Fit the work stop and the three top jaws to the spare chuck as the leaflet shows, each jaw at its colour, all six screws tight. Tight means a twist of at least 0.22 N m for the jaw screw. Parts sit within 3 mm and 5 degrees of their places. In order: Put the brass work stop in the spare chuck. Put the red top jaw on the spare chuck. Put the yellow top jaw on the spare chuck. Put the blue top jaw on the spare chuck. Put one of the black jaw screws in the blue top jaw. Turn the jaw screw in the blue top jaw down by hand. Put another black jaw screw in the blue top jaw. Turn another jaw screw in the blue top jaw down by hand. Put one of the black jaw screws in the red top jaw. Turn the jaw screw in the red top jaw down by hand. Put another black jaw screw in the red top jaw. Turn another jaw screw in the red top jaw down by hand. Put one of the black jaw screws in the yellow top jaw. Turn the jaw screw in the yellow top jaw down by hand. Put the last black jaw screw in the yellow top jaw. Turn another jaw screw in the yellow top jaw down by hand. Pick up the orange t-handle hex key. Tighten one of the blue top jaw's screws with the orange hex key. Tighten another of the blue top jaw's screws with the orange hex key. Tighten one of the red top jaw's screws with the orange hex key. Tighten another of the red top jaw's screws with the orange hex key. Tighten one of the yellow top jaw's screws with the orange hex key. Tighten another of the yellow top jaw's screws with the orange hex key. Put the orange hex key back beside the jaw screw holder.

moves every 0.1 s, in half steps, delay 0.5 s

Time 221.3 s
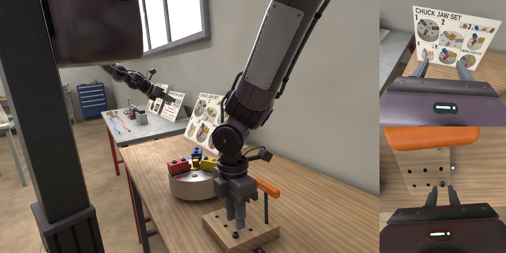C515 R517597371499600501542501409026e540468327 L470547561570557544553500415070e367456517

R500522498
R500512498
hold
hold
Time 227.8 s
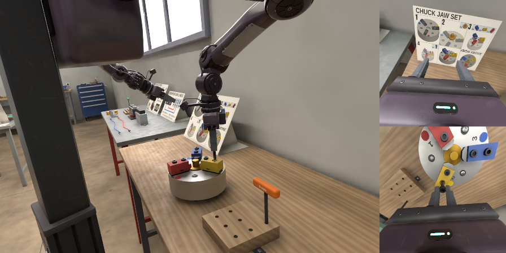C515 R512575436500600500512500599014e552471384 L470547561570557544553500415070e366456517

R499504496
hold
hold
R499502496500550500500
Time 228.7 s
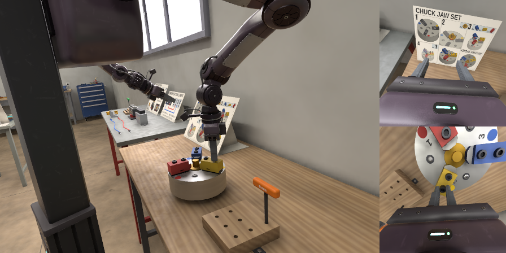C515 R512583436500600500511500599014e551475385 L470547561570557544553500415070e366456517

R499502496500620500500
R500502498500618500500
R500502498500618500500
R500502498502618500500
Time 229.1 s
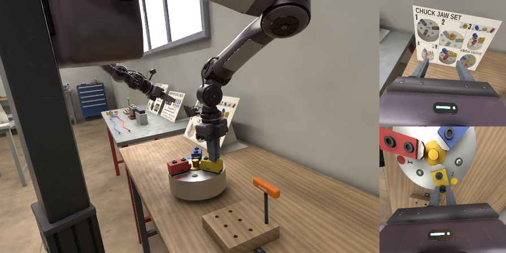C515 R512583436500600500579500561014e549481380 L470547561570557543553500415070e366456517

R500502498502618500500e490520487
R500502498500618500500
R500502498500620500500
R500502498500618500500
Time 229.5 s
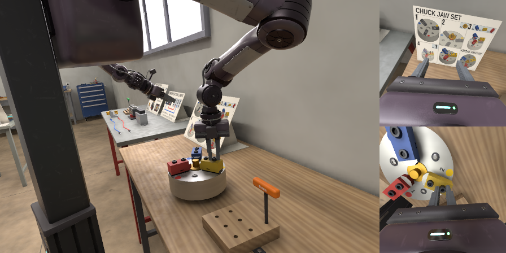C515 R512583436500600500597500478014e547487376 L470547561570557544553500415070e366456517

R500502498500618502500
R502502498502618500500e495506497
R502502498500618500500
R502502498500618500500e501498504
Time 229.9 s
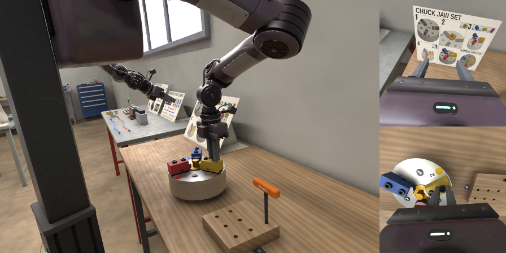C515 R511583436500600500544500410015e545492373 L470547561570557543553500415070e366456517

R502502498500618500500
R502502498500618500500e503498504
R501502496502620500500e502498502
R501502496500620500500e502496502
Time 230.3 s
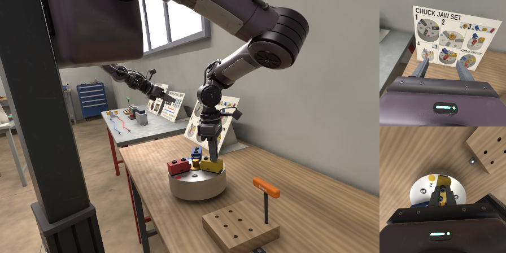C515 R511583436500600500459500409015e542495371 L470547561570557544553500415070e366456517

R501502496500618500500
R501502496500618500500e491512495
R501502496500618500500
R499502496500610500515
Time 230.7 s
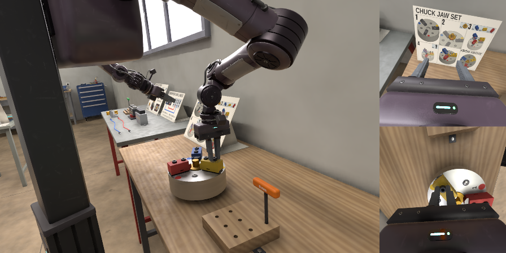C515 R512583436500600500403500474014e542496371 L470547561570557543553500415070e367456517

R499502496502568500507
R499502496500524500500
hold
hold
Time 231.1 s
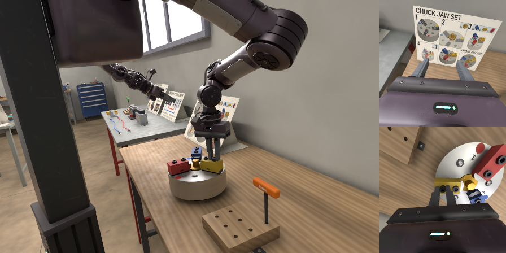C515 R512583436500600500419500559014e541496370 L470547561570557543553500415070e367456517

hold
R502498498
hold
R502498498502492500500
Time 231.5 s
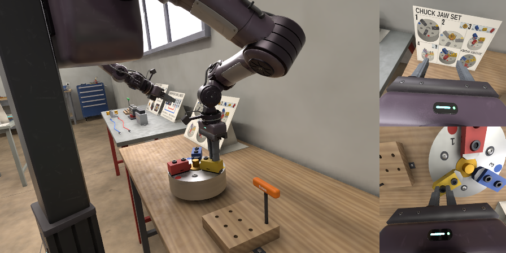C515 R512583436500600500460500592015e539499369 L470547561570557544553500415070e366456517

R500498498502452500500
R500500498500410500500
R500500498500390500500e517478517
R500498498500384500500
R500498498500384500500
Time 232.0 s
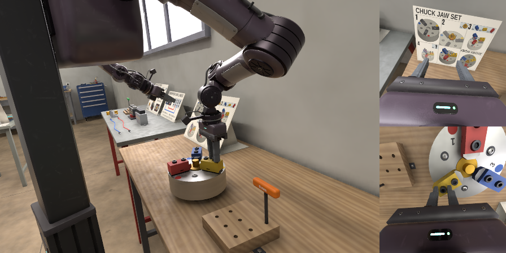C515 R512583436500600500460500592021e539499369 L470547561570557544553500415070e366456517

R497498496500386500500
R497498496500384500500
R499498496500384500500e515474518
R500500498500386500500
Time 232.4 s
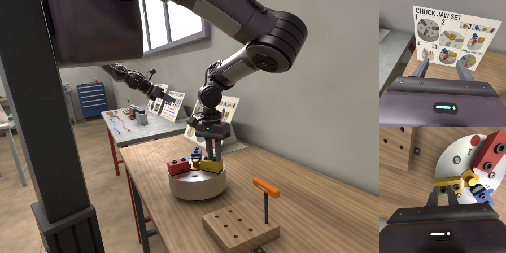C515 R512583436500600500417500556021e541496370 L470547561570557544553500415070e366456517

R500500498500386500500
R499498496500386500500
R501498496502386500500e511472518
R500498498502384500500
